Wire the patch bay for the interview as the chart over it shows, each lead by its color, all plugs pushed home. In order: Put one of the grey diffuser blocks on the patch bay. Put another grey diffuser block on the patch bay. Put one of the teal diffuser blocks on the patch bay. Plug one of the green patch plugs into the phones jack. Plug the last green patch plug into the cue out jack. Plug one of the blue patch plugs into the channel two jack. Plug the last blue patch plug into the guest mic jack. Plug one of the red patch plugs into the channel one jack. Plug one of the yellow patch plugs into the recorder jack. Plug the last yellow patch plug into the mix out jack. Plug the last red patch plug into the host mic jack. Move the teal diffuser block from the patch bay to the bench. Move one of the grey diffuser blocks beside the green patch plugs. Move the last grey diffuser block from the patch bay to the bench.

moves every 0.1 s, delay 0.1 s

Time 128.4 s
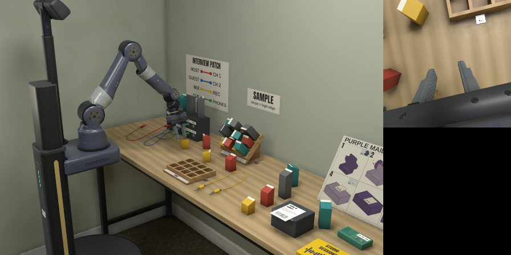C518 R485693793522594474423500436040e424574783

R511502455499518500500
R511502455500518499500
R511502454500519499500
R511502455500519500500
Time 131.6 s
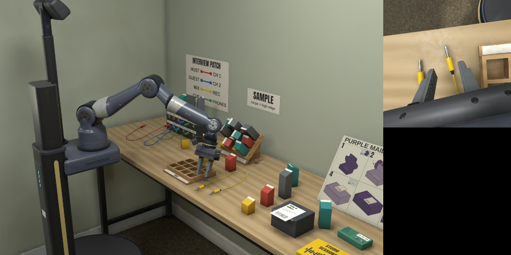C518 R510703696477594475427500568040e453607734

R496528501
R498526501
R498522501501500500500
R499515500
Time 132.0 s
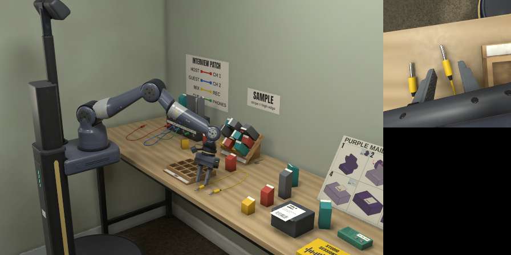C518 R509714696476594475427500569040e456613733

R499507500500500500500
hold
hold
hold
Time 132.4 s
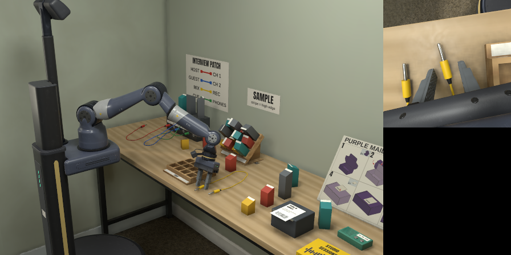C518 R509718696476594475427499569040e457616732

R499499500500500500460
hold
hold
hold
hold
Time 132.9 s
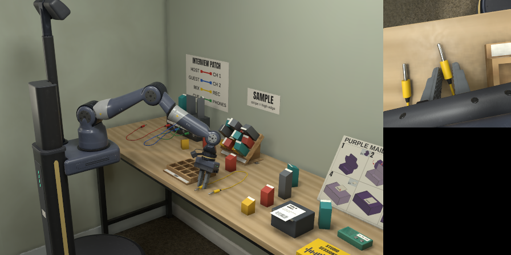C518 R509718696476594475427499569021e457616732

hold
hold
hold
R499486500
R499471500
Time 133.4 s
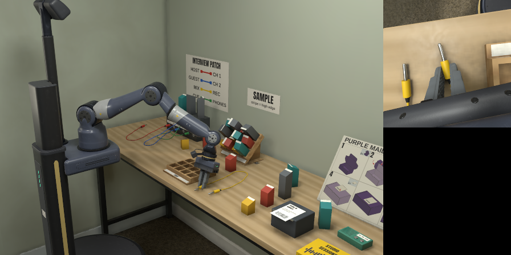C518 R509718696476594475427499569013e457616732

R500457500499499500500
R500451499498497501500
R500447496496494504500
R501447493494491506500
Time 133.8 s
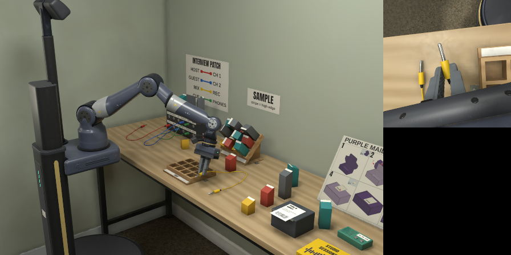C518 R509698695476593472425500566013e453606734

R502452492492488507500
R503458491490487507500
R504461491489487506500
R503461491489486506500
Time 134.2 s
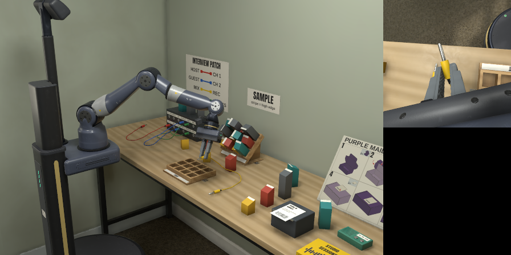C518 R511680692474587459416500554013e450600738

R503461491489486505500
R504461491489487505500
R504462491489487504500
R505461491488486503500
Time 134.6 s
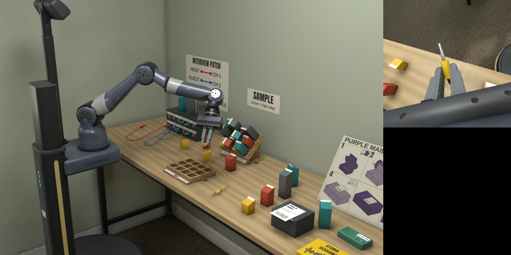C518 R513661687478575438405499533013e447594742

R505461491488486503500
R505461492488487502500
R505460492488487501500
R506461492488486501500
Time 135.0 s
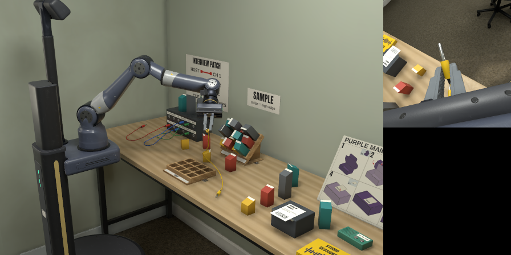C518 R516644683491562422401500512013e442587745

R506461492488486500500
R506461492488487499500
R506460493488486499500
R506460493488486499500
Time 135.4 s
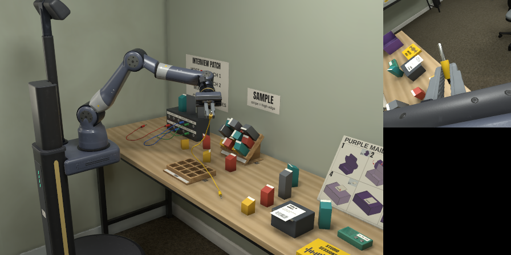C518 R519627680508546412400500491013e435579747

R506459493488486498500
R506458494489487497500
R506455495489487496500
R506451495489486495500
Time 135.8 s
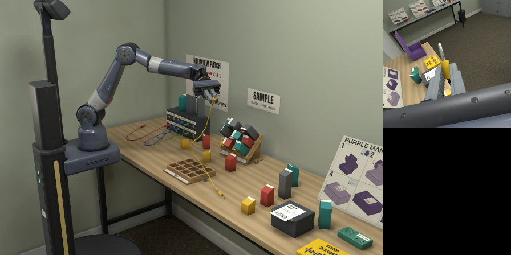C518 R522611677525532409404499473013e426572748

R505447497489487495500
R503446499491488496500
R502446500492490496500
R501450500493492496500
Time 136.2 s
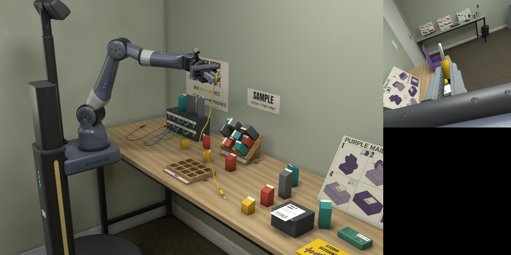C518 R524588676545516412411500455013e417567748

R501462501495494497500
R500474501
R500480500499499499500
R500482500
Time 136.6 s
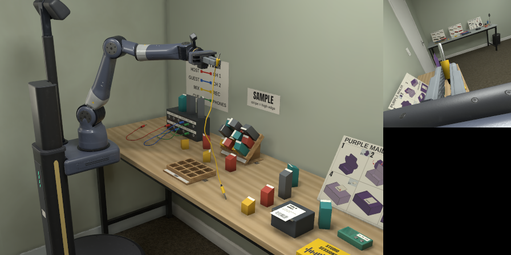C518 R525570676553507416415500447013e412565748

R499482500
R499480500
R499471500
R499460500
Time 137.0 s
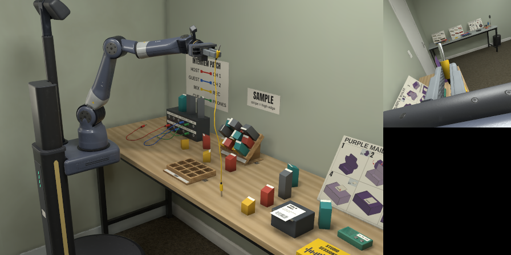C518 R525562676553507416415500447013e413565748

R499453500
R499451500
R500461500
R500470500
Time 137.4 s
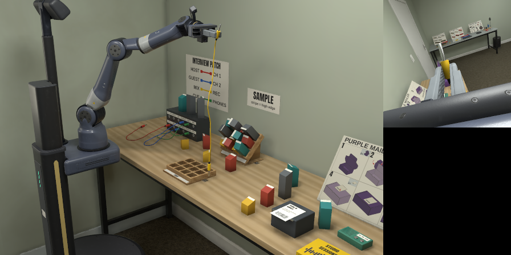C518 R525544676553508416415500447013e417567747

R499483500
hold
hold
R499499501
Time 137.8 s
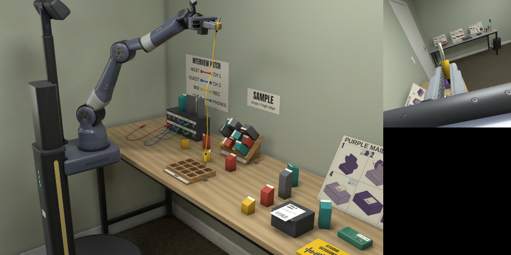C518 R525536676553507416415500447013e421569746

hold
R497499507500498500500
R494500515500497500500
R491499522500496500500
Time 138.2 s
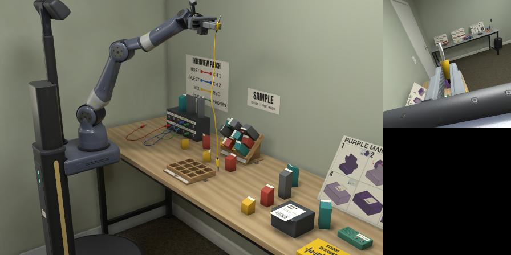C518 R524536678555507417416500445013e420568746

R491499525500495500500
R490499527500494500500
R490499527500494500500
R490499527501494500500
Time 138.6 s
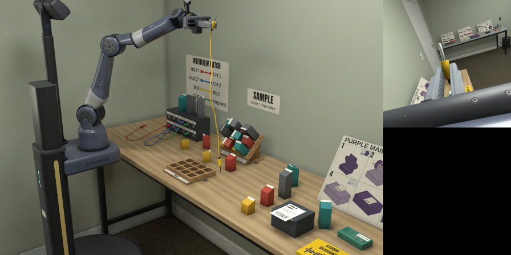C518 R521536689561507421421500439013e409563751

R490500530501494500500
R487500537500493500500
R484499544500491500500
R482498550500490500500
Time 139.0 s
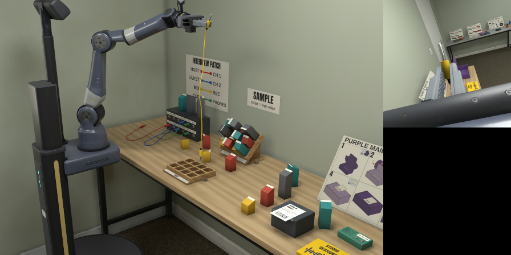C518 R516536704569507428427500431013e398559755

R482499552500489500500
R482500552500489501500
R482500552501489501500
R482500552501489500500
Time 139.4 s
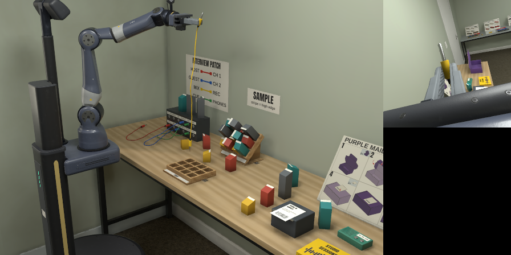C518 R507536727579507440440500420013e382556759

R482500553500489500500
R482500552500489500500
R483499552500489500500
R483499552500490501500
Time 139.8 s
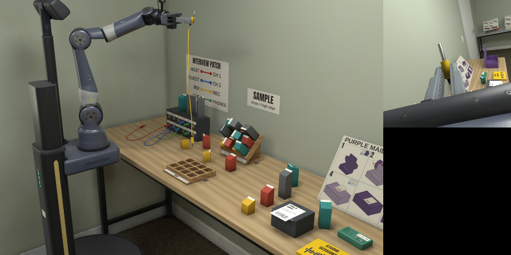C518 R499536750588507454454500411013e370556757

R482500553500489501500
R482500552501489500500
R482500552501489500500
R482499553500489500500
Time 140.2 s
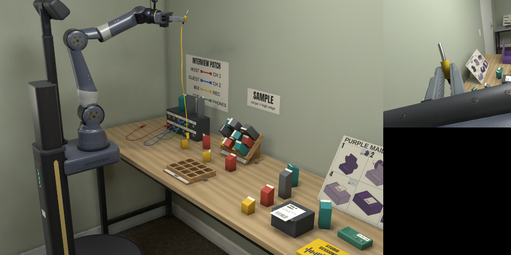C518 R492536771594507466466500406013e365556753

R482499554500489500500
R483500553500489500500
R483500553500489500500
R482500554500489500500
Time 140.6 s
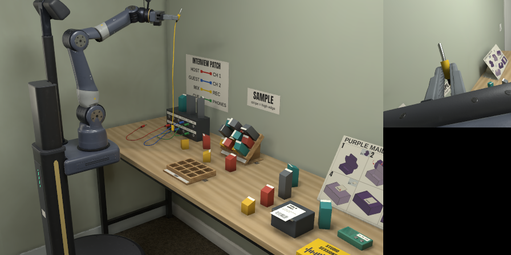C518 R483536797599507484484500401013e366557751

R482499554500489500500
R481499554500489500500
R482500553500489500500
R481499553500489500500
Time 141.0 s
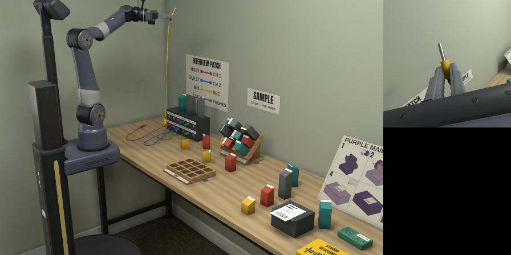C518 R474536821600507500500500400013e371556752

R481500554500489500500
R481500554500489500500
R481500554500489500500
R481499552500489500500
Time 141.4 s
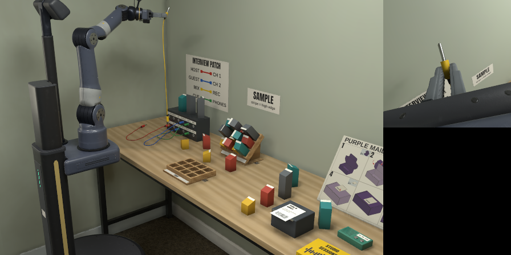C518 R465536844598507516516500401013e375556759

R480499552500488500500
R480499553500488500500
R480499552500489500500
R480500552501489499500
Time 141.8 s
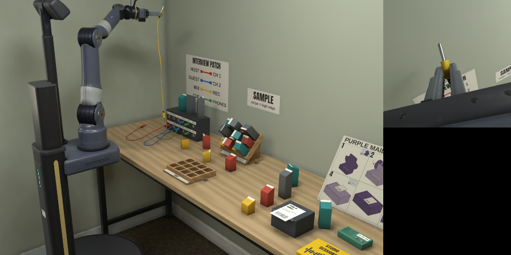C518 R456536868594508533533500406013e378557770

R480500550501489499500
R482499547500490500500
R485499539500492500500
R487499533500493500500
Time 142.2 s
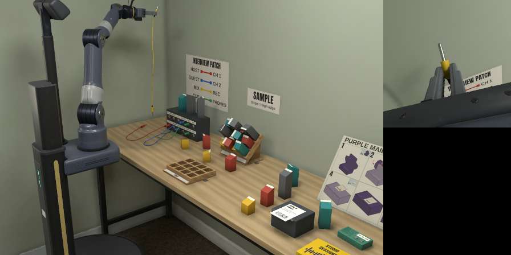C518 R449536888589507545545500411013e380559783

R489499526500494499500
R490499524501494499500
R490500524501494500500
R490510524500495500500
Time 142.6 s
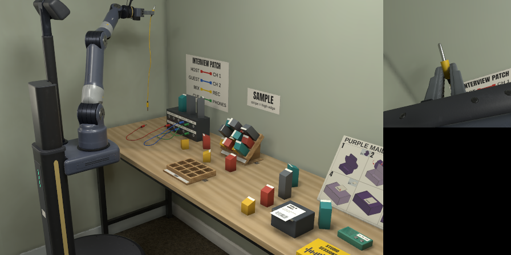C518 R443536903584507554555500416013e381563793

R490523523500495500500
R493534516500496500500
R497543508
R499545501500499500500
